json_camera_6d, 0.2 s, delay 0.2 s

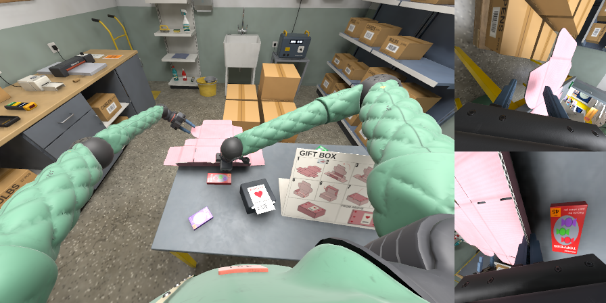R -26 60 778, -22 34 92, 0 94 -34, 3. L -244 -151 1042, 76 46 45, 64 -55 -53, 55. Base. Head -13 47. Camera 674, 0 -67 -74
{"right": {"position": [-0.026, 0.060, 0.778], "rotation": [0.976, 0.070, 0.206, 0.005, 0.940, -0.342], "gripper": 0.003}, "left": {"position": [-0.244, -0.151, 1.042], "rotation": [0.003, -0.698, 0.716, 0.645, -0.546, -0.535], "gripper": 0.055}, "base": [0.000, 0.000, 0.000], "head": [-0.234, 0.821]}

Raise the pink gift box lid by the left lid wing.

{"right": {"position": [-0.027, 0.060, 0.778], "rotation": [0.977, 0.068, 0.204, 0.007, 0.939, -0.345], "gripper": 0.000}, "left": {"position": [-0.216, -0.159, 1.035], "rotation": [0.004, -0.694, 0.720, 0.645, -0.549, -0.532], "gripper": 0.018}, "base": [0.000, 0.000, 0.000], "head": [-0.233, 0.821]}
